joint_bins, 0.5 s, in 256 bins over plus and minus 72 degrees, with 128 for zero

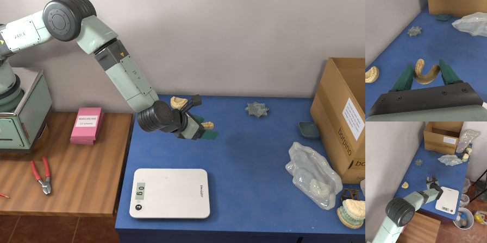R joints 11 59 -14 82 -82 -48 -127, 685 -116 87, 67 45 -59, 56 -83 0, 66. Camera 613 -888 809, 0 74 -67, 100 2 2

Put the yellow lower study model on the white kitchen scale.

141 128 124 131 138 130 127 151
